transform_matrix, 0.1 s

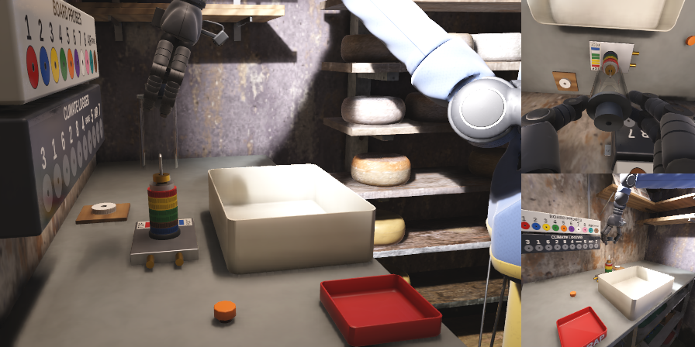R 523 -731 1144, 23 -25 -94, 73 68 0, 62, tips 0 -42 177, 15 42 178, -15 42 178. Base. Camera 1162 -108 1222, -82 -52 -24, -53 85 -1
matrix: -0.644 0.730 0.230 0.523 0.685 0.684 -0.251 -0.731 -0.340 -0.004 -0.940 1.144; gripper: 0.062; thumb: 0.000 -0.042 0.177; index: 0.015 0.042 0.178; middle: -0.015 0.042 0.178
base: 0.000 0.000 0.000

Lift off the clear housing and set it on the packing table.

matrix: -0.644 0.730 0.228 0.528 0.685 0.683 -0.252 -0.724 -0.340 -0.006 -0.941 1.177; gripper: 0.048; thumb: 0.000 -0.031 0.175; index: 0.015 0.033 0.177; middle: -0.015 0.033 0.177
